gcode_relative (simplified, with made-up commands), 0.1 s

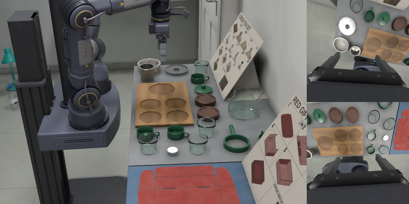R 357 -149 299, 0 0 -100, 0 -100 0, 110. L 378 244 280, 0 0 -100, 11 -99 0, 110. Base. Camera 264 -1587 871, 3 88 -48, 100 -6 -3

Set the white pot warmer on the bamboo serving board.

T1 G91 G1 X1.3 Y-20.0 Z-18.6 A0.0 B0.1 C0.1 S71.3
T2 G91 G1 X-5.8 Y15.2 Z-21.0 A0.0 B0.0 C5.1 S71.2
